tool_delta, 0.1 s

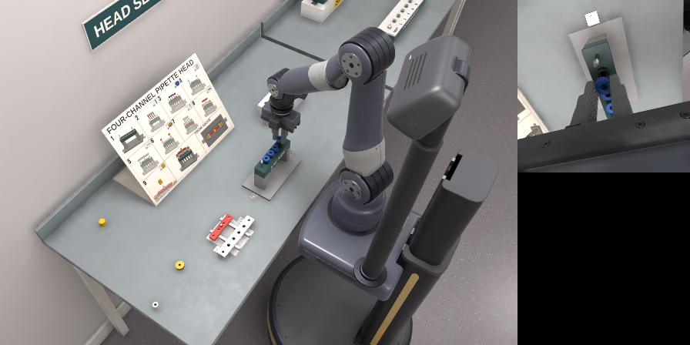R 72 1114 991, 0 100 0, 84 0 -55, 18. Base. Camera 1262, 0 79 61, 100 -1 0

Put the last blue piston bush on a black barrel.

R500500500500500500482 B500500500
